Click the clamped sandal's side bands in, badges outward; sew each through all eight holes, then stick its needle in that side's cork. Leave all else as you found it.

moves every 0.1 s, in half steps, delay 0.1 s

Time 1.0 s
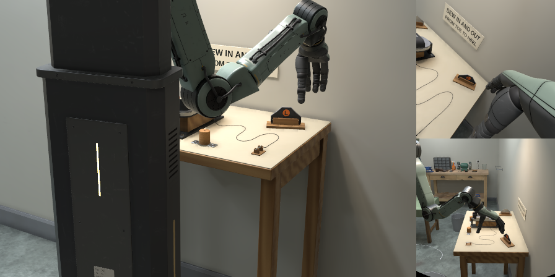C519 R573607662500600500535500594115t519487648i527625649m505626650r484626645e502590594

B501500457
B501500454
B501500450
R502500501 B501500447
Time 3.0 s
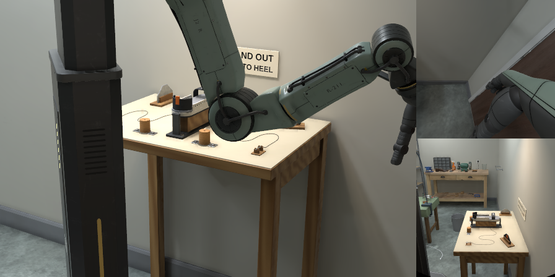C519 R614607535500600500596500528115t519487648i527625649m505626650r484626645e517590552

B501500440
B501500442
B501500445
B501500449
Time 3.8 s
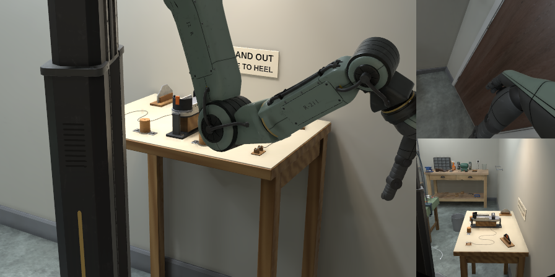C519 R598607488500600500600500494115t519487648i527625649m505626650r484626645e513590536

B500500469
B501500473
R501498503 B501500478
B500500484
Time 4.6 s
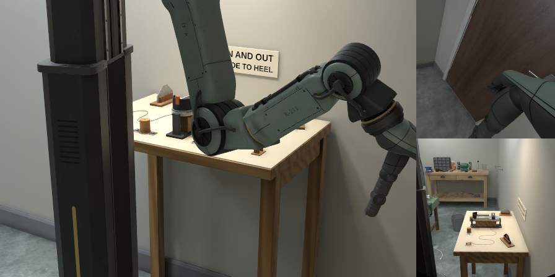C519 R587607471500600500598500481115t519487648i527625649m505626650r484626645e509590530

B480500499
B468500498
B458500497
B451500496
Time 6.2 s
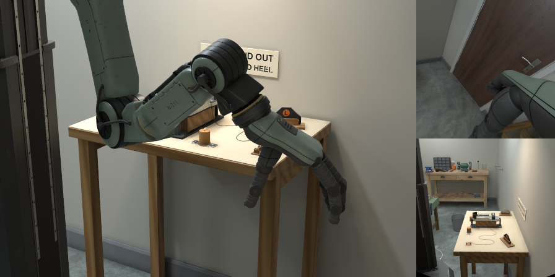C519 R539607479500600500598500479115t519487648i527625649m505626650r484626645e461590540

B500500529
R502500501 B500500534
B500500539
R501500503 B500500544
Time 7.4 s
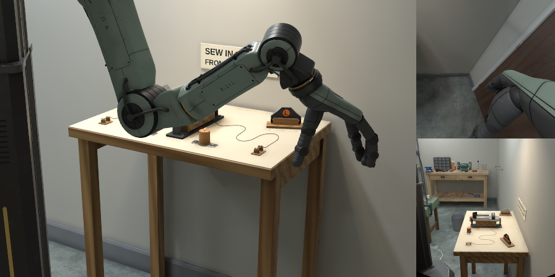C519 R565607536500600500598500521115t519487648i527625649m505626650r484626645e470590560

B500500568
B500500568
R499500502 B500500568
B500500568
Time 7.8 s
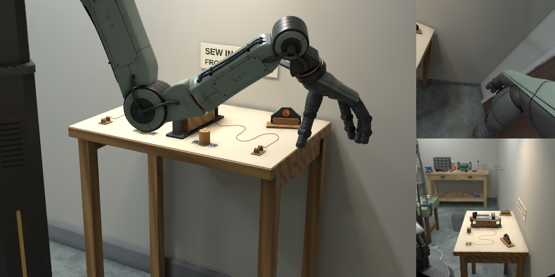C519 R569607568500600500591500541115t519487648i527625649m505626650r484626645e471590570

R500500500 B500500566
B501500564
B501500562
B500500559
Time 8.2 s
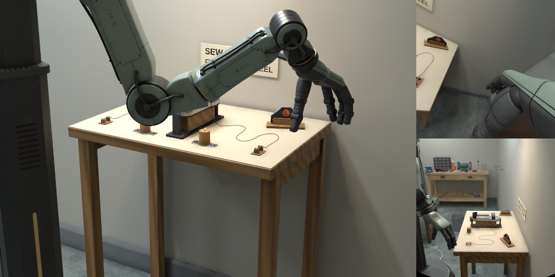C519 R567607598500600500581500559115t519487648i527625649m505626650r484626645e470590581

B499500556
B500500552
B500500548
B500500543
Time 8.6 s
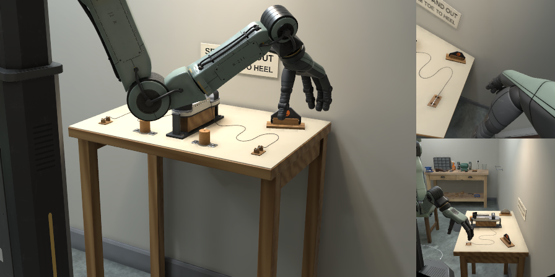C519 R560607623500600500569500572115t519487648i527625649m505626650r484626645e468590589

B500500538
R501500498 B500500533
B500500528
B500500523
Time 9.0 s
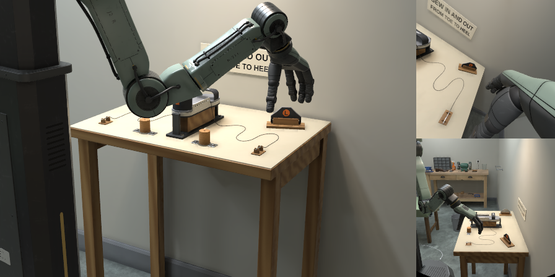C519 R553607640500600500560500580115t519487648i527625649m505626650r484626645e465590595

B500500517
R501500498 B500500511
hold
hold
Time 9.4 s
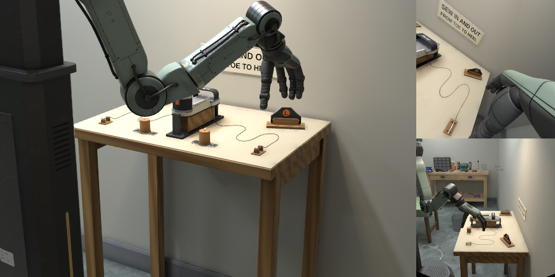C519 R549607647500600500556500583115t519487648i527625649m505626650r484626645e464590597

hold
B500500500
Ri501500500r500494501
Ri502500500m501500500r500468498
Ri503500500m502500500r501430472
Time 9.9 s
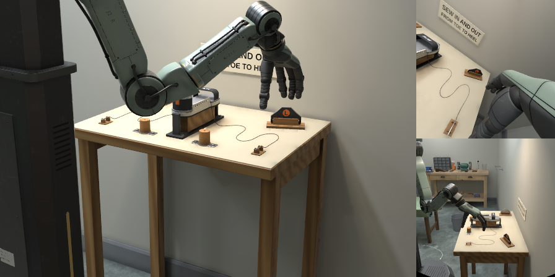C519 R549607647500600500555500583115t519487648i527625649m505626650r484625646e464590597

Rm503500500r503432442
Rr506462442
Rr503490466
hold
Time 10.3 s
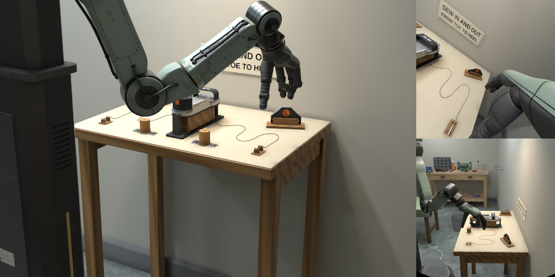C519 R549607647500600500555500583115t519487647i530625649m508626650r487549594e464590597

Rr500499494
R490498506t500503501i500495501m500497500
R466492520500498500500t500506501i500491501m500494500
R441484536t500509501i500489500m500491500
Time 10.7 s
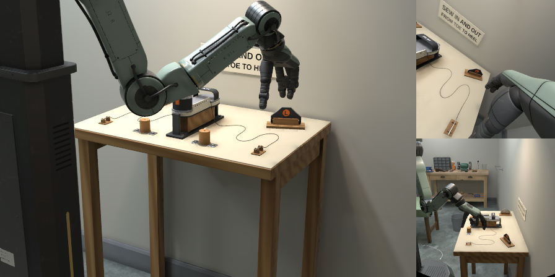C519 R548607647500600500555500583115t519487648i530624650m508625650r487548581e463591597

R425480545500496500500t500510500i500490500m500490500
R417480550t500510500i500490500m500489500
R417480550499496502500t500510500i500490500m500489500
R417480550499494502500t500511500i500489500m500489500
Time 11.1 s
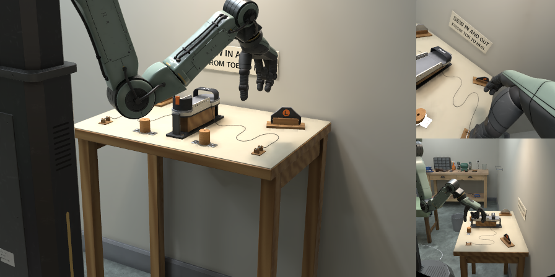C519 R532603657501600500553500585093t520500649i530610650m508613650r487548580e455593598

R417480550t500511500i501489500m500489500
R420480550502496501500t500511500i501489500m500489500
R428482543502496501500t500511500i500489500m500489500
R446486532502496501500t500510500i500489500m500489500
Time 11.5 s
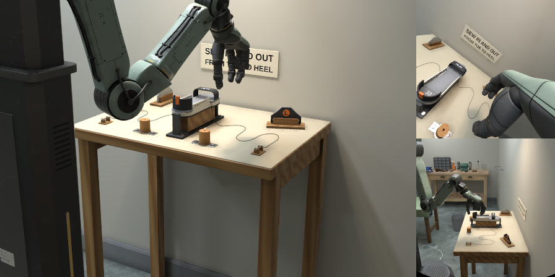C519 R516599666501600499551500586069t520511649i531597650m508601650r487548580e448594600

R475494516t500509500i500489500m500489500
R495500504t500509500i500489500m500489500
Rt500510500i500494500m500489500
Rt500510500i500496500m500495500
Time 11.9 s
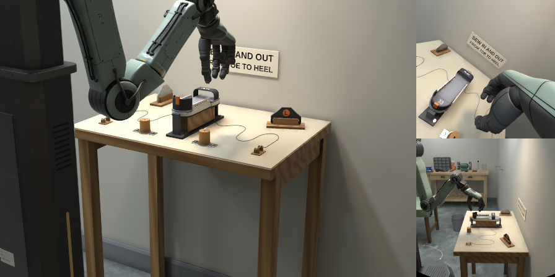C519 R507596672500600500549500587040t520524649i531582650m508585650r487548580e446594600

Rt500504500m500496500
Rt500504500
Rt500503499i499497499m500497499
Rt500501500i499500500m500499500
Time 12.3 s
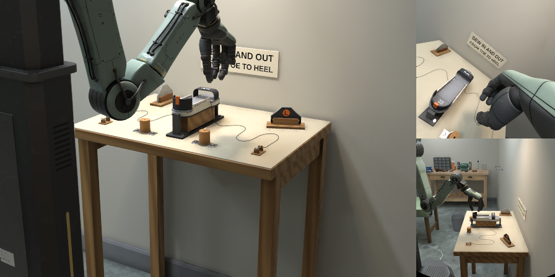C519 R507596672500600500549500587026t520532649i531578650m508578650r487548580e446594600

Rt500501500
Ri500501500m500501500
hold
Ri501500500
hold
R512502507499498502500t500501500
R537510520501492503500t500505499i500498500m500498500r500501499
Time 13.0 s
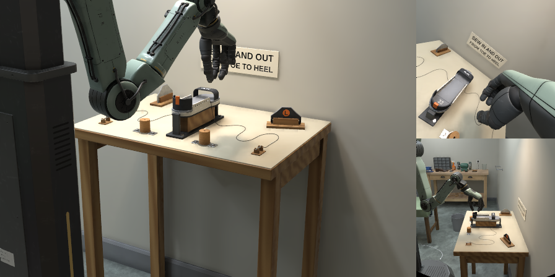C519 R507596672500600500549500587024t520535649i531578650m508578649r487548580e446594600

R563516535503486504500t500501500i500499500m500501500r500501500
R582522543503482506500m500499500
R589524546505480507500
R590524547506478506500
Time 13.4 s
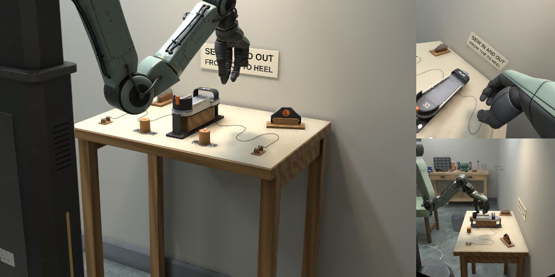C519 R516599677497600501542500591021t520537648i531576650m508577649r487549579e457591606

R587524546504480505500
R582524543505482503500
R576526540505484503500
R571532537504488502500
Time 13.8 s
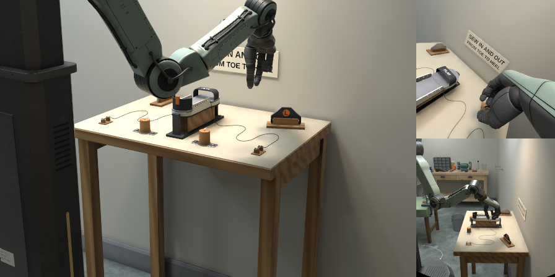C519 R535605688491600502527500596021t520536649i531576650m508577649r487549580e474583614

R566534534504490502500
R558536532504490502500
R551540528502492501500
R546540525503494499500
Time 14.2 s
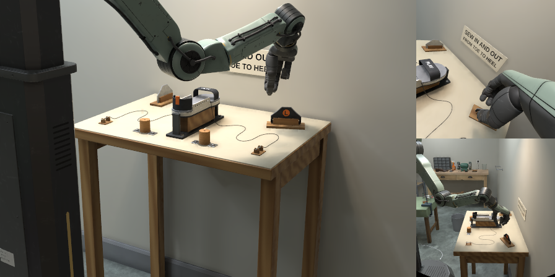C519 R552613697487599503516499599021t520536649i531576650m508577649r487549580e487573621

R542536523503496499500
R537532520503496499500
R523520513
hold
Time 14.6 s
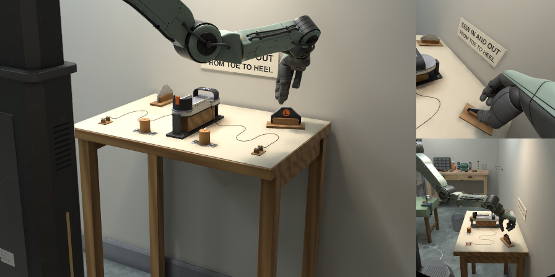C519 R561621702486599504512498599021t520536649i531576650m508577649r487549580e497563626

hold
hold
hold
hold
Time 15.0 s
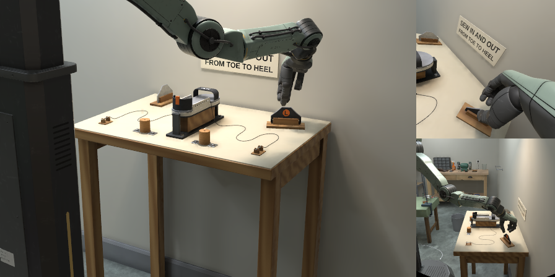C519 R562622703486599504512497599021t520536649i531576650m508577649r487549580e497562626

hold
hold
R507508504
R512518507500498500500
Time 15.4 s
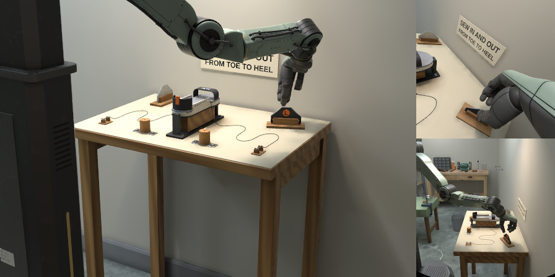C519 R562622703487599505512497599021t520536649i531576650m508577649r487549580e497562626

R511524506
R507530504
R502534501
R500528500
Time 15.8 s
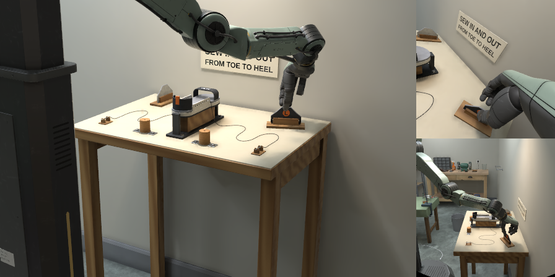C519 R564627704486599504511497599021t520536649i531576650m508577649r487549580e501558628

R500518500
hold
hold
Rt500501500i500498500m500499500
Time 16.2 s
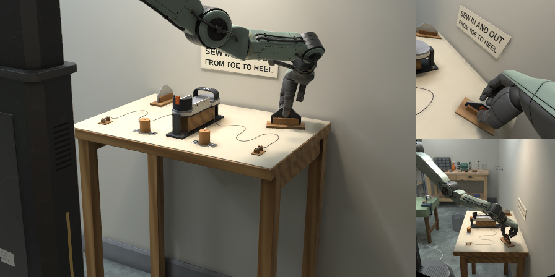C519 R564632704486599504511497599021t520536649i531576650m508577649r487549580e502556629

Rt500505500i500495500m500496500
Ri500495500
Rt500505500i500494500m500496500
Rt500504500i500494500m500496500
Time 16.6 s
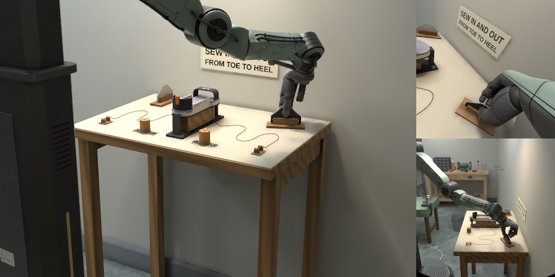C519 R564631704487599504511497599013t520540649i531572650m508573649r487549580e502556628

Rt500504500i500494500m500496500
Rt499504500i500494500m500496500
Rt499500500i500494500m500496500
Rm500496501
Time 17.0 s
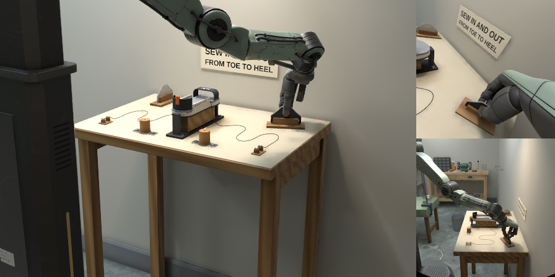C519 R564631704487599504511497599004t520544649i531566650m508569650r487549580e502556628

Ri499499499m500495500
Rt500502500i499499499m500498500
Rt501509497i499495498m500498498r500500499
Rt502516495i498492498m500496497r500500496
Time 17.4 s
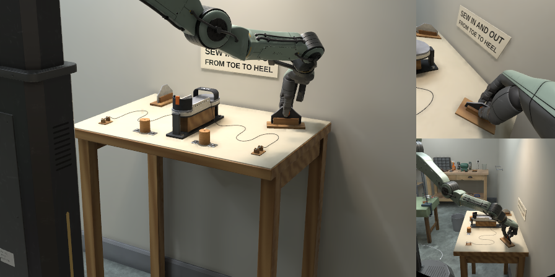C519 R564631704487599504511497599002t519543649i531563650m508564650r487549580e502556628

Rt502520493i498489497m499493496
Rt502518494i497489496m499493496r500500496
Rm499492496r500500497
Rr500500497
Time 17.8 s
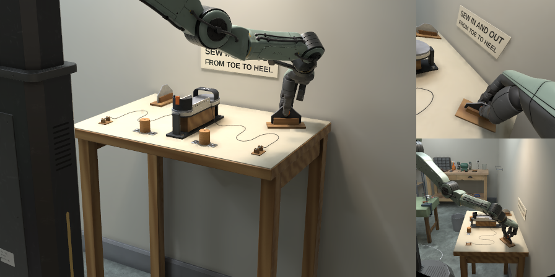C519 R564631704486599504511497599000t519546648i531561650m508564649r487549575e502556628

Rr500500497
Rr500501497
R500498500
R500484500r500501497
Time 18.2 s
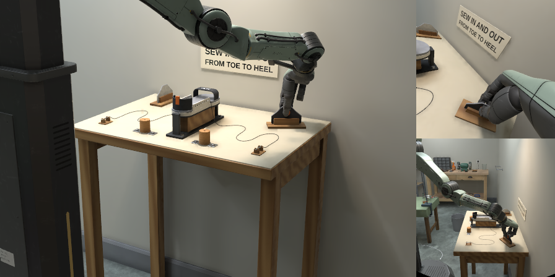C519 R564631704486599504511497599000t519546648i530561650m508564649r487550571e502556628

R500470500
R500464500r500501497
R500466500
R500480500
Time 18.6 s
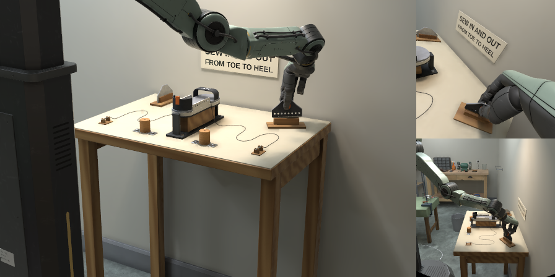C519 R564626704487599504511497599000t519546648i530561650m508564649r487550569e500558628

R500494500
hold
hold
R500496500
R500486500e500486500
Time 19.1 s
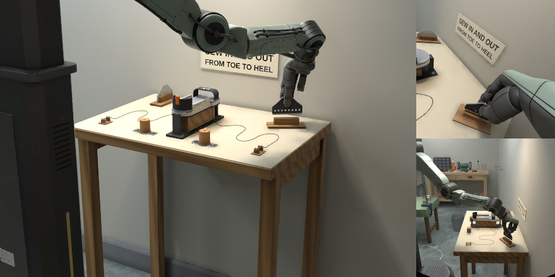C519 R564623704487599504511497599000t519546648i530561650m508564649r487551567e500558628

R500472500e500468500
R500458500e500458500
R498448499e500458500
R498448499e498458499
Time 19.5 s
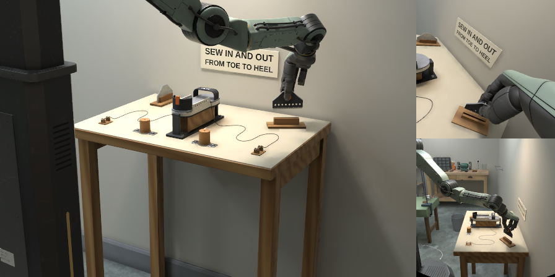C519 R564617704487599504511497599000t519546648i530561650m508564649r487551567e500553628

R500452500e500456500
R500456500e502456501
R500458500e502456501
R500458500e500458500
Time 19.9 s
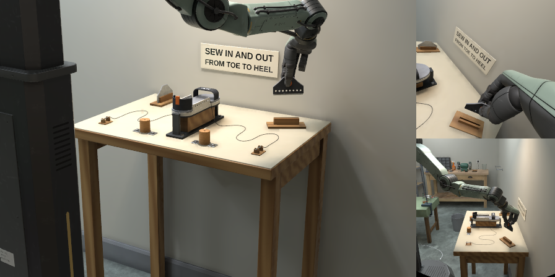C519 R564608704487599504511497599000t519546648i530561650m508564649r487551567e500543627

R500460500e500458500
R500460500e500458500
R500464500e500458500
R500474500e502460501
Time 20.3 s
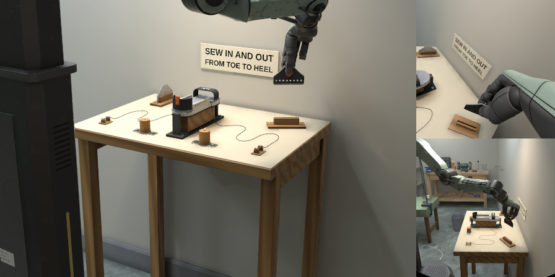C519 R564598704487599504511497599000t518546648i530561650m508564649r487551567e500534627

hold
hold
hold
hold
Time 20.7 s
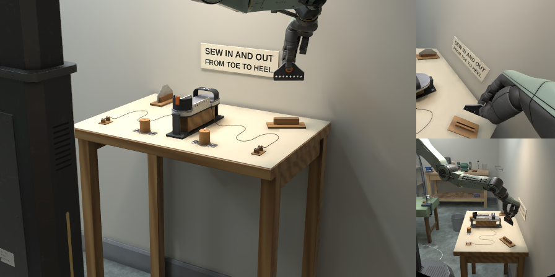C519 R564594704486599504511497599000t518546648i530561650m508564649r487551567e500529628

hold
R485500499500512500500
R470502500500524500500
R462508499498530499500
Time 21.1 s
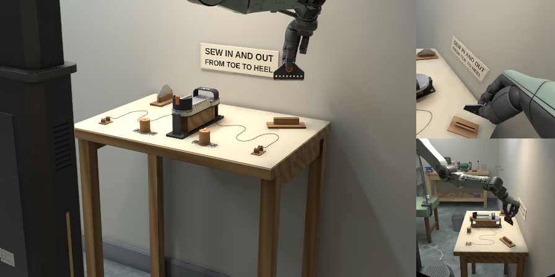C519 R564594704487599505515497599000t518546648i530561650m508564649r487551567e498532627

R459506500500534500500
R458506497499536502500
R458506497500534500500
R455506498500534500500
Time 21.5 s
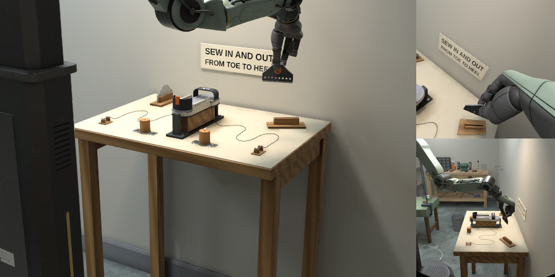C519 R556595704488599507536497593000t518546648i530561650m508564649r487551567e483546622

R453506499499536502500
R450504500500536500500
R448502499500534500500
R446502498498534499500
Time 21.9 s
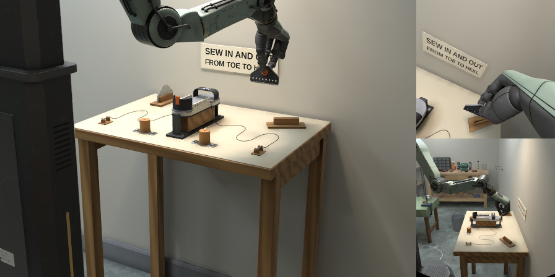C519 R545596703490599511562497578000t518546648i530561650m508564649r487551567e469555617

R447502501498534499500
R445502500499534502500
R445500500499536502500
R445500500500536500500
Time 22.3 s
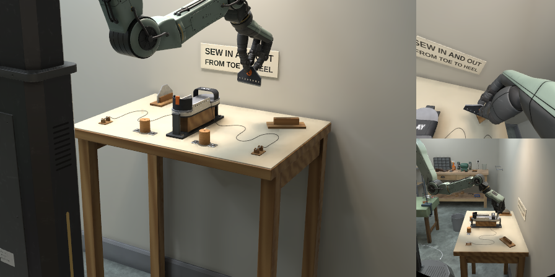C519 R533597703494599513581498559000t518546648i530561650m508564649r487551567e457560614

R444500501500534500500
R444498501499534502500
R445498500499534502500
R445500500500534500500
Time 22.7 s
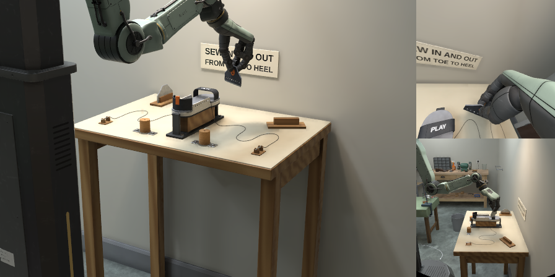C519 R522597703497599514592497538000t518546648i530561650m508564649r487551567e448563611

R443500500500536500500
R444498501499536502500
R444498501499534502500
R444500501497534501500
